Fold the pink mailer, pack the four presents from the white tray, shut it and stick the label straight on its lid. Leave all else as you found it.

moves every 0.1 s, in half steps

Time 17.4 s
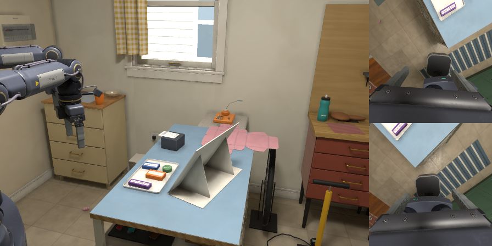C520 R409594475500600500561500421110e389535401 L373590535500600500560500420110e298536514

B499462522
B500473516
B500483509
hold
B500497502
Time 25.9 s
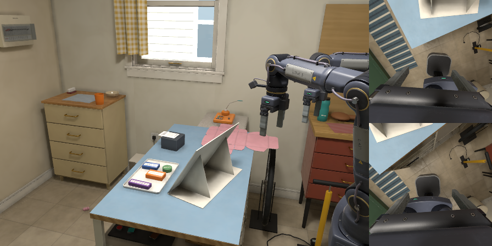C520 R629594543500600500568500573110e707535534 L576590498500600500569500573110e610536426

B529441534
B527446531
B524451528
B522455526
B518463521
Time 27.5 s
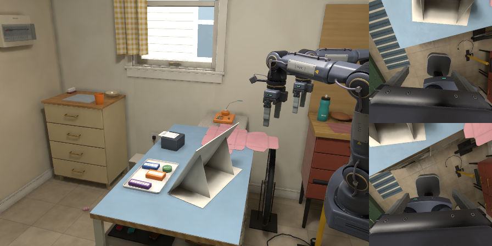C520 R629594573500600500557500582110e707535579 L583590521500600500557500582110e627536457

B501499500
B508494504
B520486510
B532477516
B540472518
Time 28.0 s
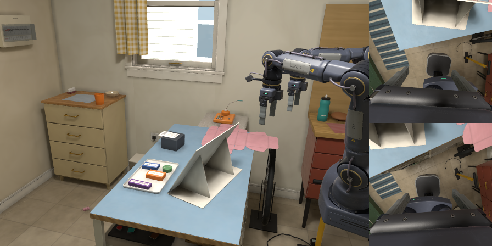C520 R623593581500600501554499584110e702535588 L578590527500600500555500584110e626536463

B539472518
B531478515
B518487509
hold
hold
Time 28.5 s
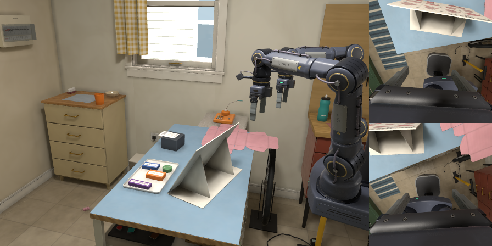C520 R616594591500600500552500586110e693535603 L573590536500600500552500585110e622536475

hold
hold
hold
hold
hold
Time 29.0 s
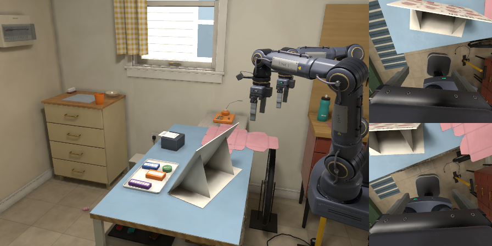C520 R615594591500600500552500586110e693535603 L573590536500600500552500585110e622536476

L507504506504498498500
L526536539518490492500
L547570575534480487500
L560588594543474483500
L562588597546474481500
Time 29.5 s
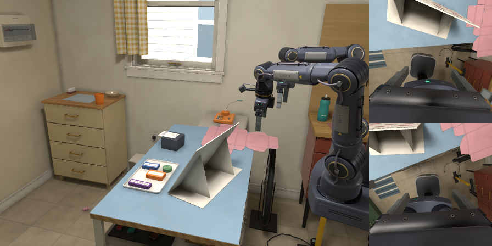C520 R615594591500600500552500586110e693535603 L582605551509597523538475589110e622536475

L561588600548474480500
L561586600548472480500
L560584598546472481500
L556582595546474481460
L550572581541478484460
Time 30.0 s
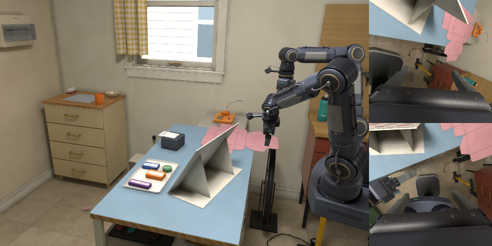C520 R616594591500600500552500586110e693535603 L597627577515577562511437577110e617537480

L537558562532480488460
L532548556528484489500
L529546549525486491460
L526542539518488492460
L522530530515490493461
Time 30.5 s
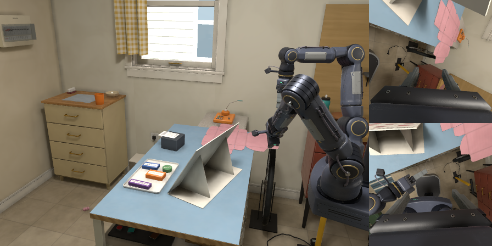C520 R615594591500600500552500586110e693535603 L604638588512563577497423564060e591551483

L520524530517490494500
L517522532519490494500
L517524534519490494500e417646511
R481508491505486502500 L525534541521488493500e436650538
R450518481512468503500 L531542550524486489500e446676551
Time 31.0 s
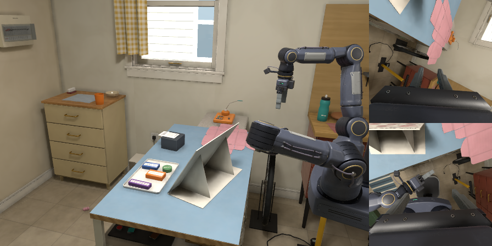C520 R613595590499600503546498589110e692536603 L610647598508548588485414548035e565590484

R428526471517456503500 L533550558529484487500e463684563
R414530464520446504500 L536558565534480487500e490692579
R405534460523440507500 L546564572537478485500e515690587
R397538457525434506460 L546572578540476482500e540686589
R393536456526432508460 L542570582548472480500e565672589
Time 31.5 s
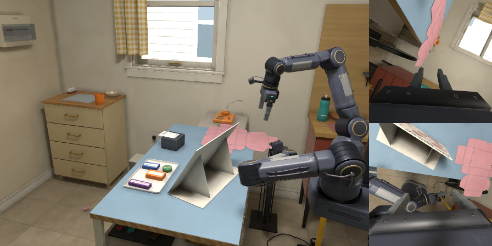C520 R588603581490598519497480598110e670539598 L619662617494518598466407515035e564637504

R389538454526430508460 L541572587547474479500e576638595
R385540453526428508500 L533572597531490477500e559554605
R378540448528426509460 L515572612513506476500e535476616
R375542447528424509460 L492562622504516474500e522434613
R379540447528426509470 L478550622500518471500e530436605
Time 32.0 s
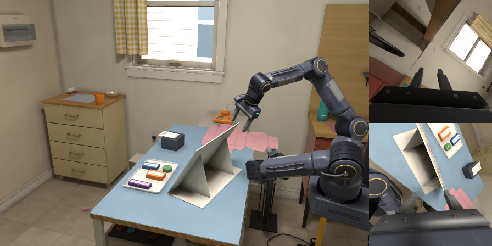C520 R557614569469591528442458570069e647549589 L623679644494500600445417496035e578649531

R404530458521440508500 L477534600500516476500e531446583
R433520469516458506500 L484522571499512483500e528460562
R464508483509478505500 L490510537499506492500e519476537
L495502513
hold
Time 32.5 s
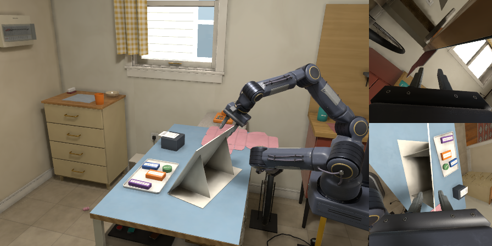C520 R545618563459587528428450549040e637556583 L620684657500500600436423500035e584641544

L500500500
hold
hold
R504498500
R504496500
hold
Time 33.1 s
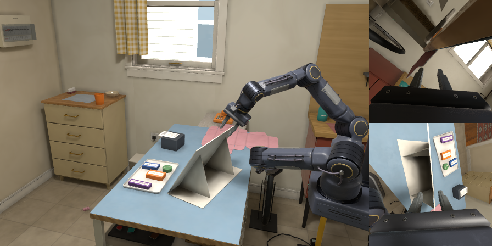C520 R545618564459587528428450549040e638556584 L620684657500500600436423500035e584640544

hold
R500502500 L502500499500500504500
R484516509500498500500 L503506501500500533500
R471532519 L503510501499500566500
R468544521 L502512504500500583500
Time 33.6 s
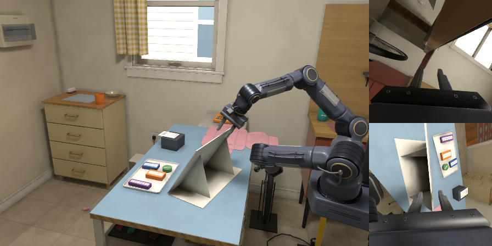C520 R541622566459587528428450548040e636558584 L620685657500500600462408500035e585638546

R473548519 L501512508500500583500
R481542511 L501512530499500562500
R488528508 L501510550499500536500
R494514505 L502506552
R499504503501500502460 L502502539500500504464
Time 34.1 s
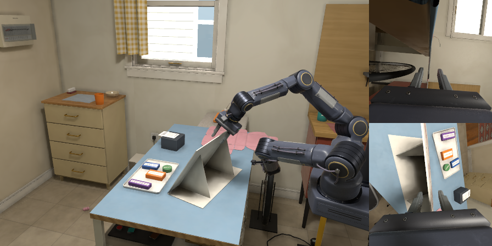C520 R537630569459587527428450548040e631564584 L620688666500500600500400500035e594636555

L503500521
R504496498500500500500
hold
R502498499
hold
